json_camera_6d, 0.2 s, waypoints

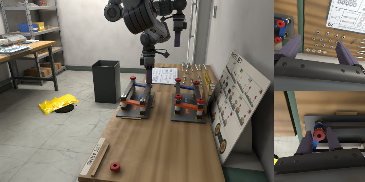R 62 -61 1118, 1 93 38, 1 38 -93, 39. L 229 -273 1227, 1 92 38, 19 -38 91, 94. Base. Camera 1267, -1 -92 -38
{"right": {"position": [0.062, -0.061, 1.118], "rotation": [1.000, -0.015, 0.006, 0.011, 0.379, -0.925], "gripper": 0.039}, "left": {"position": [0.229, -0.273, 1.227], "rotation": [-0.983, -0.062, 0.175, 0.185, -0.377, 0.908], "gripper": 0.094}, "base": [0.000, 0.000, 0.000]}

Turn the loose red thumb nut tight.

{"right": {"position": [0.062, -0.061, 1.118], "rotation": [0.924, -0.156, 0.348, 0.381, 0.347, -0.857], "gripper": 0.020}, "left": {"position": [0.229, -0.273, 1.227], "rotation": [-0.983, -0.062, 0.175, 0.185, -0.376, 0.908], "gripper": 0.094}, "base": [0.000, 0.000, 0.000]}
